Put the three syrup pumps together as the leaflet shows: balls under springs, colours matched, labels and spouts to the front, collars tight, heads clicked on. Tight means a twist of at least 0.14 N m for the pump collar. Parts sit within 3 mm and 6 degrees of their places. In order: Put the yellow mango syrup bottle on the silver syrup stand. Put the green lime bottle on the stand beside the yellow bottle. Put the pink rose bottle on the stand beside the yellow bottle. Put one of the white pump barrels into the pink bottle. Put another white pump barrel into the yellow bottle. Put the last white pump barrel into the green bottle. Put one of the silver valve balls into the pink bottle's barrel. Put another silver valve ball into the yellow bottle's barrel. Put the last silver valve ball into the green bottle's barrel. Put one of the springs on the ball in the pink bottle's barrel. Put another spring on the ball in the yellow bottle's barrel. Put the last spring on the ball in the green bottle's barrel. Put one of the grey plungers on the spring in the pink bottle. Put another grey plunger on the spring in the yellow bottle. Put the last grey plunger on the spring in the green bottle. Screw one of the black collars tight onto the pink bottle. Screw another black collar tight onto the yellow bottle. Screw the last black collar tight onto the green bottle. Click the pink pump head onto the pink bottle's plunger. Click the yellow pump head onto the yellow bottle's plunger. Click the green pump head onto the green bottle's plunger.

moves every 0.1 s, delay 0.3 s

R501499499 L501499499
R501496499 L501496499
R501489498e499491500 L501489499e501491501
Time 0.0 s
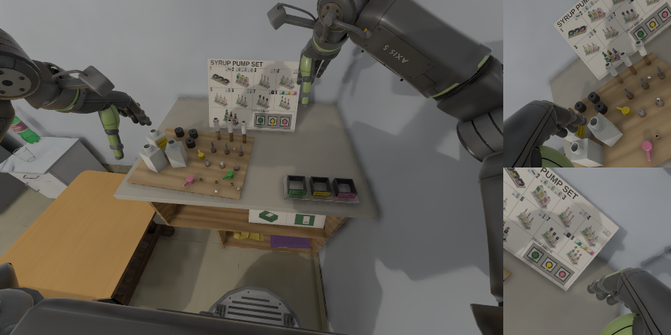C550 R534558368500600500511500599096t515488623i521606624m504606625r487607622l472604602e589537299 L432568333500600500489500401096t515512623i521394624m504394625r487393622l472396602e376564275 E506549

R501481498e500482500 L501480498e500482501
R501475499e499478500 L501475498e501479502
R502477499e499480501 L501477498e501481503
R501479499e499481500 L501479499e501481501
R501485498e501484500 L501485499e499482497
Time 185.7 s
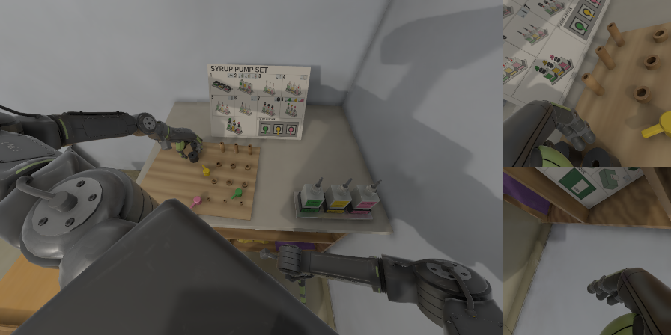C554 R550681263523575438559540570096t515488623i521606624m504606625r487607622l472604602e586595253 L439642374500600500424500435043t515481625i524424625m506424625r490460566l478461559e389553303 E537553

L500501498t500496500i500505500m500505500
Lt500500499i500500499m500505500
Lt500496499i500502499m500502499
Lt501490498i499504499m500503498r500500498l501500498
Lt501484497i499507499m500505498r500500497
Lt501487497i499506499l501499497
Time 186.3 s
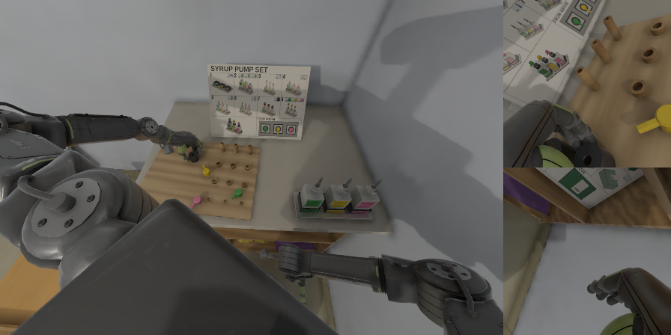C554 R550681263523575438559540570096t515488623i521606624m504606625r487607622l472604602e586595253 L439645374500600500424500435034t515478625i524429626m506430626r490460566l478461559e390553305 E537553

L502497499500499500500r500500497
L503488498i499507499r500500497l500500498
L507477497500498500500m500506498l500500498
L519468493500495500500t501488498r500500497l500500498
L532463487500493500500t501487498l500499498
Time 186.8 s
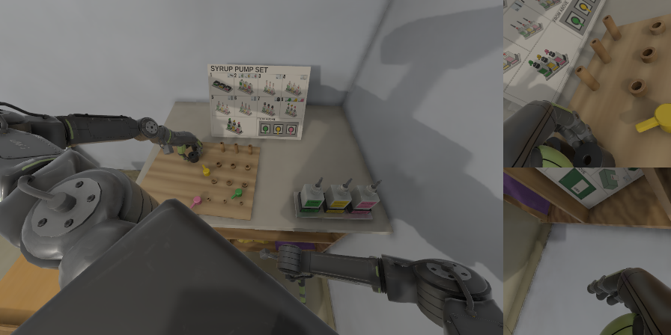C554 R550681263523575438559540570096t515488623i521606624m504606625r487607622l472604602e586595253 L439645374500600500425500434032t515477624i523429625m506430625r491460563l479460556e390553305 E537553

L542464484500493501500t501486497r499500497l500499498
L549467483500492500500m500506498r499499497l500499498
L553470482499492500500l500499498
L554473481499492500500
L554475480500493500500
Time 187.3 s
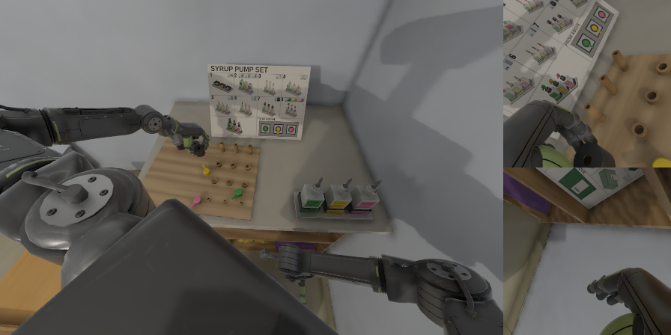C554 R550681263523575438559540570096t515488623i521606624m504606625r487607622l472604602e586595253 L452629370500600500431500428032t515477624i523429625m506430625r490460559l479460553e388549302 E537553

L554476480500493500500i500508498r500498499
L555478480499493500500
L556479480500493500500
Re499501500 L556480480500493500500e548496545
L555481480500493500500e556491543
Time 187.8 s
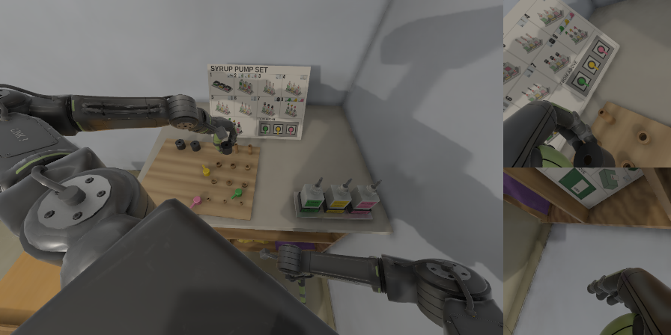C554 R550681263523575438559540570096t515488623i521606624m504606625r487607622l472604602e586595253 L478616361500600500441500420032t515476624i523429625m506430625r490459557l478459551e395550314 E537553

L555481480500493500500
L556482479499493500500
R500499499 L557482479499494500500
L557483479500494500500
L557484479500493500500e574487510
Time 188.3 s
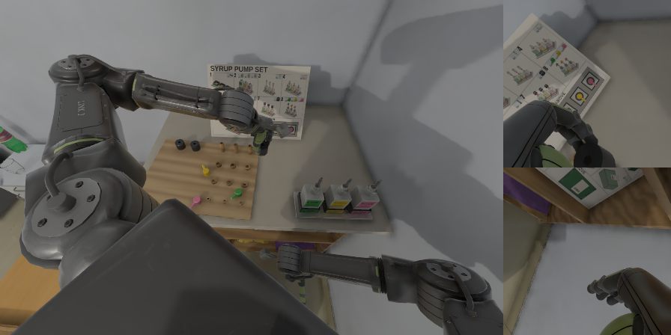C554 R549681263523575438559540570096t515488623i521606624m504606625r487607622l472604602e585595253 L511604350500600500453500412031t515476624i524430625m506430625r490457556l478459551e423547338 E537553

L557484479500493500500
L557485479500493500500
L557486479500493500500
L557487479501493500500
L557488479501493500500e563494477
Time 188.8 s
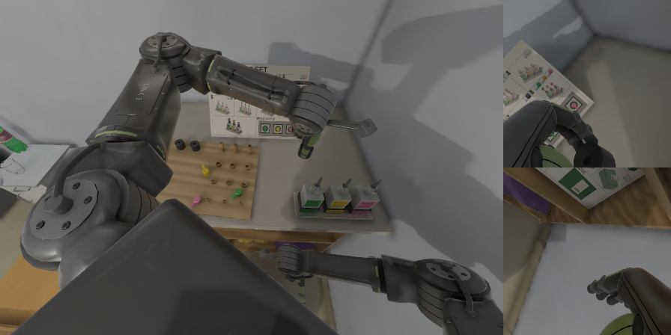C554 R549681263523575438559540570096t515488623i521606624m504606625r487607622l472604602e585595253 L539596340500600500464500407031t515476624i524430625m506430625r490457556l478459551e462542346 E537553

L557489479500493500500t502486497i498508498e561495471
L555491480500492499500e556496467
L547496482500492499500
L536501486501493499500
L520507492501495499500
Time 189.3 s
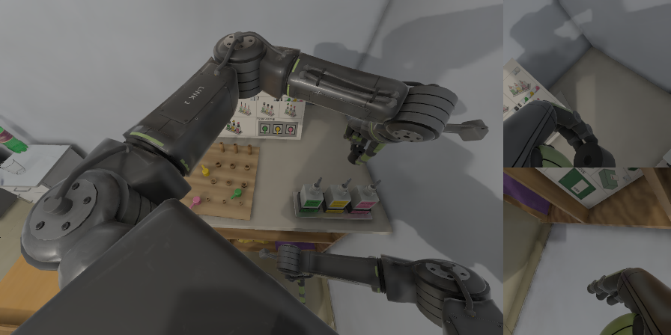C554 R549681263523575438559540570096t515488623i521606624m504606625r487607622l472604602e584595253 L573589328499600500479500402031t515477624i524430625m506430625r490457556l478459551e498539336 E537553

L507510497500497499500
L501507500
hold
hold
hold
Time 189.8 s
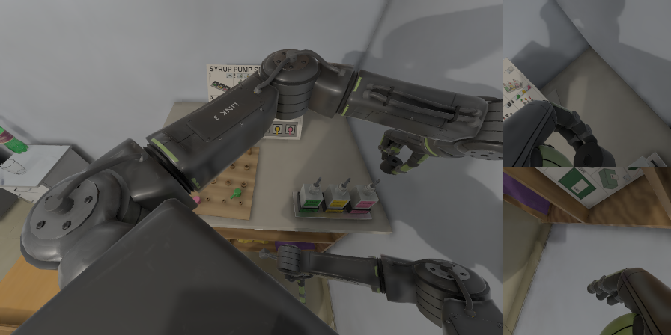C554 R549681263523575438559540570096t515488623i521606624m504606625r487607622l472604602e584595253 L590591322500600500490500400031t515477624i523430625m506431625r490457556l478459551e514541324 E537553

hold
hold
L498499500
hold
L498499500500499500500
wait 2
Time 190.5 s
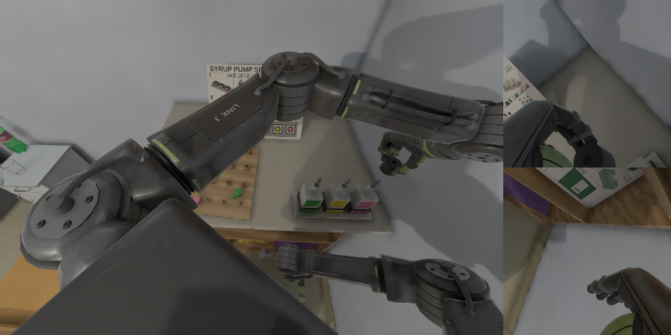C554 R549681263523575438559540570096t515488623i521606624m504606625r487607622l472604602e584595253 L590592322500600500490500400031t515477624i523430625m506431625r490457556l478459551e514541324 E537553

L500503497
L501507496
L501509495501500500500
L501509496501500499500
L500513497
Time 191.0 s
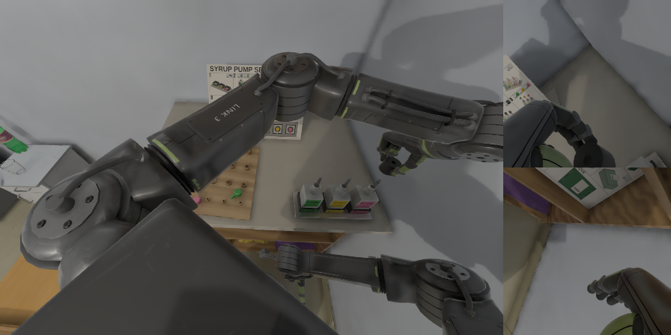C554 R549681263523575438559540570096t515488623i521606624m504606625r487607622l472604602e584595253 L590593322500600500491500400031t515477624i523430625m506431625r490457556l478459551e514542324 E537553

L499517499
L499518499
L499517499
L499515499
L499513499e501515499
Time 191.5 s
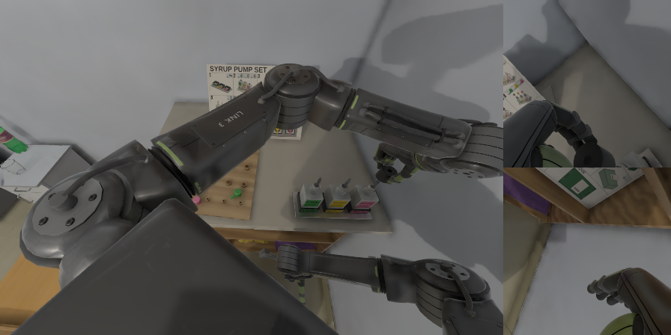C554 R549681263523575438559540570096t515488623i521606624m504606625r487607622l472604602e584595253 L591600321501600501491501400031t515477624i523430625m506431625r490457556l478459551e515546323 E537553

L499509499
L499506500
L499504501
L498504500
L498504500
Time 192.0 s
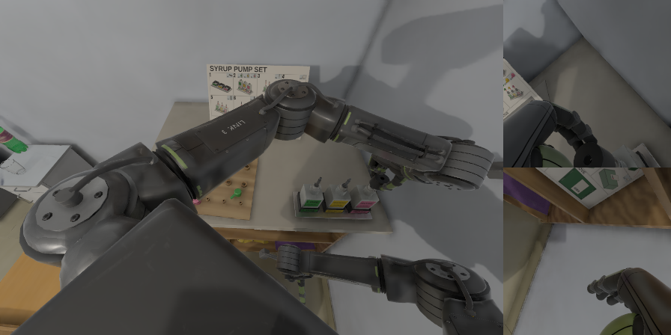C554 R549681263523575438559540570096t515488623i521606624m504606625r487607622l472604602e584595253 L591608320501600500491501400031t515477624i523430625m506431625r490457556l478459551e515552323 E537553

L499504499
hold
L499500499t500487497i500508498
hold
hold
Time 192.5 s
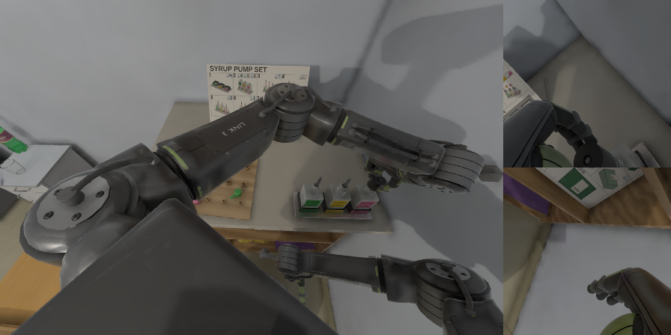C554 R549681263523575438559540570096t515488623i521606624m504606625r487607622l472604602e584595253 L590611321501600501491501400031t515477624i523430625m506431625r490457556l478459551e515554323 E537553

hold
hold
L499500500
L499501500
L500502499
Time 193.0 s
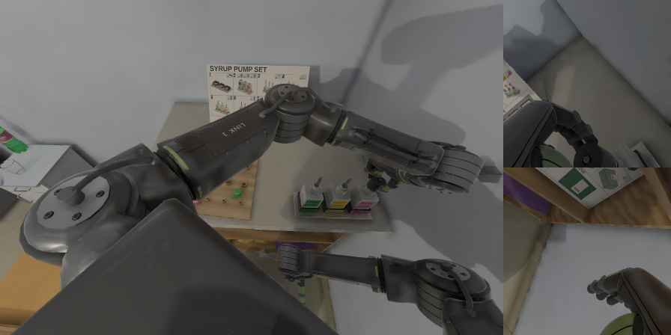C554 R549681263523575438559540570096t515488623i521606624m504606625r487607622l472604602e584595253 L590611321501600501491501400031t514477624i524430625m506431625r490457556l478459551e515554323 E537553

L500503499t502486497m499505499
L500503500e500508499
L500503501e499513499
L499504500
L499504500
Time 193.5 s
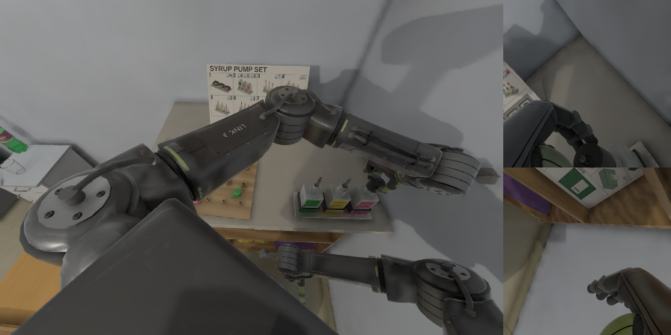C554 R549681263523575438559540570096t515488623i521606624m504606625r487607622l472604602e584595253 L591613321501600501491501400031t514477624i524430625m506430625r490457556l478459551e516555323 E537553

L499504499
L499504499
L499503499
hold
hold
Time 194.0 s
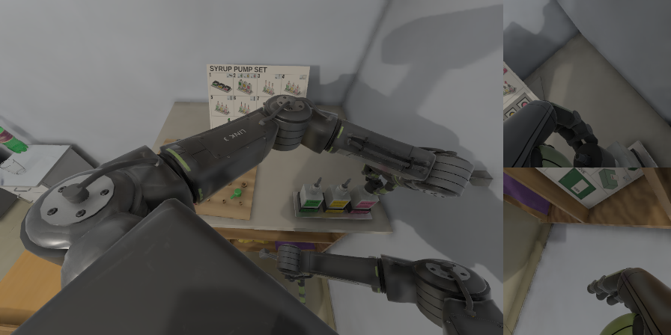C554 R549681263523575438559540570096t515488623i521606624m504606625r487607622l472604602e584595253 L591615321501600501491501400031t515477624i524430625m506430625r490457556l478459551e515559322 E537553

hold
L499499500500507501500
L500499500499516501500
L500499500499532500500e479506519
L499499500500546500500
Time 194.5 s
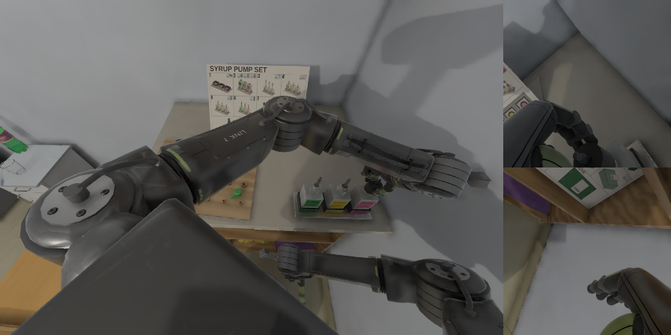C554 R549681263523575438559540570096t515488623i521606624m504606625r487607622l472604602e584595253 L591616321501600501489501401031t515477624i524430625m506431625r490457556l478459551e515560322 E537553

L498499500500553499500
L498499499499554499500
L499498499499550499500e471497518
L499498499500545498500
L499498499499541498500
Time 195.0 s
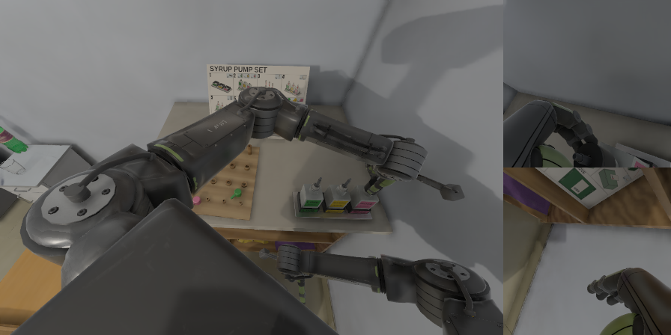C554 R549681263523575438559540570096t515488623i521606624m504606625r487607622l472604602e584595253 L591617321499600500425499434031t516477624i524430625m505431625r490457556l478459551e503561333 E537553

L500498499499539499500
L500498500500537499500
L500498500500536499500
L500498500500537499500
L500498499500538499500
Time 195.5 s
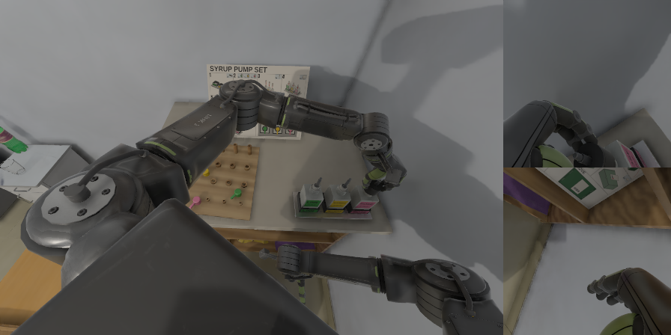C554 R549681263523575438559540570096t515488623i521606624m504606625r487607622l472604602e584595253 L591617321499600501400499509031t516477624i524430625m505431625r490457556l478459551e492560338 E537553

L499499499500535499500
L499499498500529500500
L500499499500525500500
L500498500501525500500
L499498499501520500500
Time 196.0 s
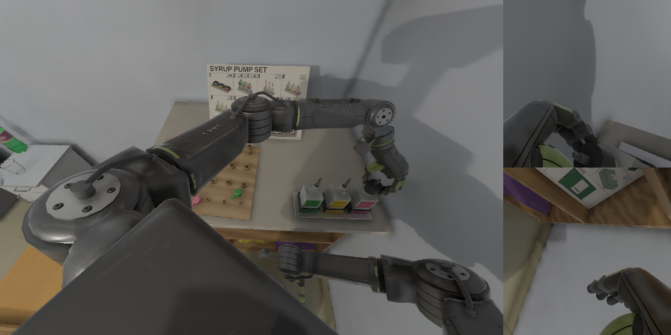C554 R549681263523575438559540570096t515488623i521606624m504606625r487607622l472604602e584595253 L591617321500600500427500568031t516477624i524430625m505431625r490457556l478459551e499566333 E537553

L499498498500510500500
Lt500487497i498509498m501505499
hold
L499499500501500500500
hold
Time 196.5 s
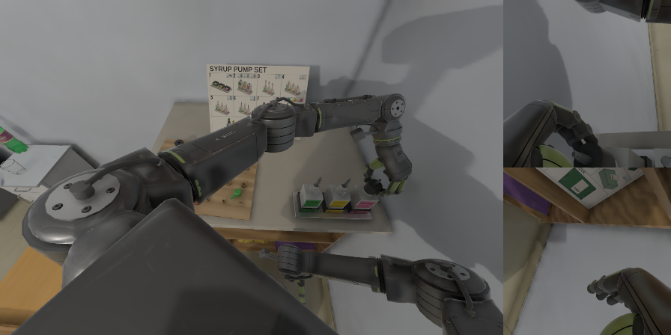C554 R549681263523575438559540570096t515488623i521606624m504606625r487607622l472604602e584595253 L591617321500600499452500588031t516477624i524430625m505431625r490457556l478459551e510565326 E537553

hold
hold
L498499498500499500500t500493499i500504499m500502499
L498499498500497500500t501500500i500501500m500501500
L498499499500492500500t500502500i500498500m500498500e490500508
L498499499500485500500t500504500i500496500m500496500
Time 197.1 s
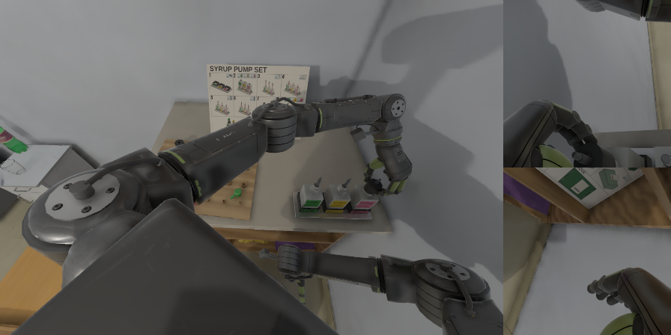C554 R549681263523575438559540570096t515488623i521606624m504606625r487607622l472604602e584595253 L591617321500600500452500588032t515477624i523430625m506431625r490457556l478459551e511565325 E537553

L498498499500472500500i500496500m500495500
L498499499500461500500t500503500m500497500e468499523
L498499499500459500500i500499500m500497500r500501502l500501502
L499498498499461500500t500501500r500501504l501503503
L500499498499463500500r500503505l500502505
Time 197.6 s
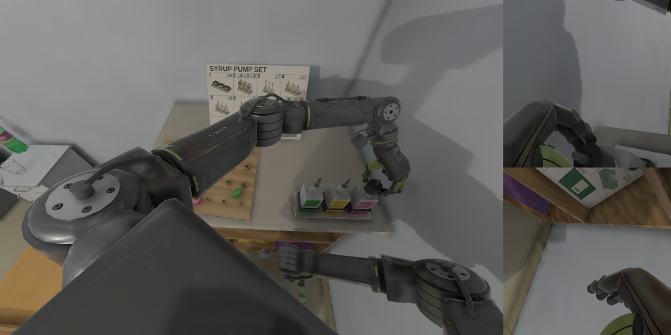C554 R549681263523575438559540570096t515488623i521606624m504606625r487607622l472604602e584595253 L591617321499600500431499573039t515481625i524426625m506427626r490457556l478459551e502565332 E537553

L500499498499464501500r500501506l500501503e493502503
L500499498500463501500r500500504l500500502e497520497
L499500500500460501500r500500504l501500502e504523493
L499499500500457500500r500500502
L500499499501454501500r500500502l501500502
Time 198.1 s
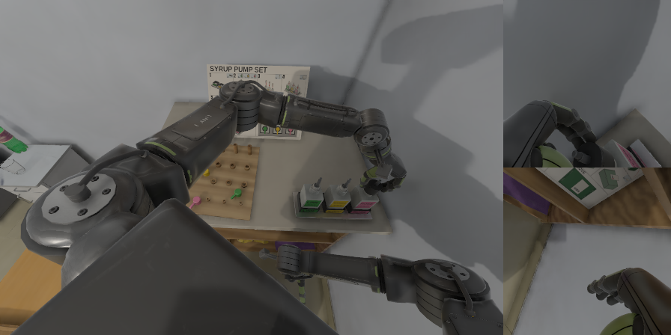C554 R549681263523575438559540570096t515488623i521606624m504606625r487607622l472604602e584595253 L591617321500600500400500509043t515482625i524425625m506424626r490460561l478461556e492562338 E537553

L500499499501452501500l500500502
L500499499501455501500r500500501
L500500499500462501500e528495482
L499500499500474501500
L498499500501488501500
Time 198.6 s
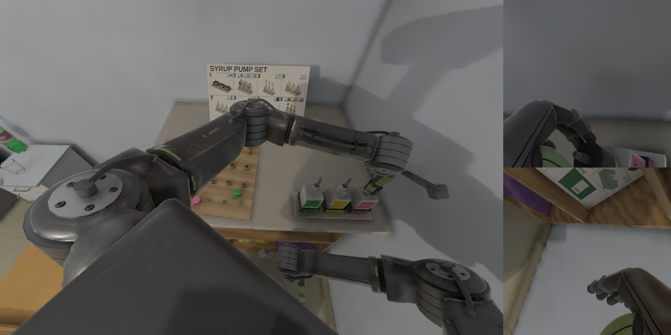C554 R549681263523575438559540570096t515488623i521606624m504606625r487607622l472604602e585595253 L591616321500600500419500441043t515482625i524425625m506424626r490459565l479461558e499569333 E537553

L498499500
hold
Lt500498500m500502500
L500499499500501500500t500495500i500504501m500506500
L501499499500503500500t500495500
